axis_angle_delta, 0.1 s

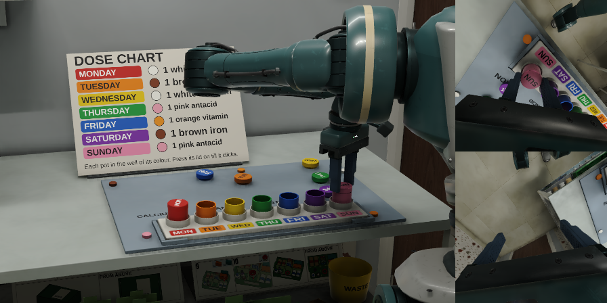R 396 -129 239, 0 0 -100, 0 100 0, 110. L 366 210 71, 1 0 -100, -79 61 -1, 39. Base. Camera -1117 333 641, 94 7 -32, 8 -100 1

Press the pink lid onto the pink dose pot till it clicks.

right position: 0.0 0.0 0.0
left position: -0.1 0.0 -1.0; rotation: 0.71 0.60 -0.37 0.1; gripper: 3.3
base: 0.0 0.0 0.0
